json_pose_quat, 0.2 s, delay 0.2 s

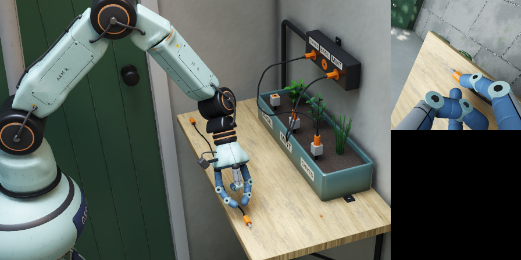R 498 -118 60, 12 -56 -82, -19 79 -58, 21, tips 0 28 102, 12 7 147, -12 6 147. Camera 403 -1213 985, 0 84 -54, 99 -6 -8
{"arm": {"position": [0.498, -0.118, 0.060], "rotation": [0.031, -0.108, 0.947, -0.302], "gripper": 0.021, "thumb": [0.000, 0.028, 0.102], "index": [0.012, 0.007, 0.147], "middle": [-0.012, 0.006, 0.147]}}

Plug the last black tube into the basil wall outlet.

{"arm": {"position": [0.508, -0.117, 0.030], "rotation": [0.028, -0.113, 0.945, -0.305], "gripper": 0.020, "thumb": [0.000, 0.028, 0.099]}}
